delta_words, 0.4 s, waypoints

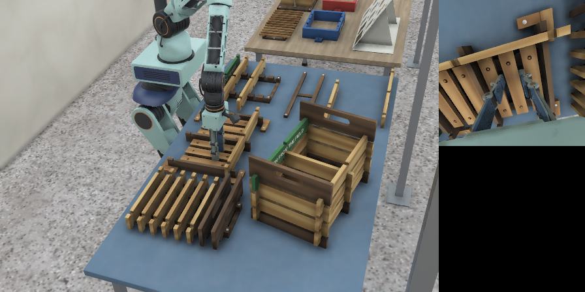R -79 1100 1400, -1 100 1, -35 0 -94, 38. Base. Camera 1944, -4 61 79, 100 7 0

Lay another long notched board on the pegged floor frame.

R right 79 up 91 away 43 cw 17 open 1 B500500500
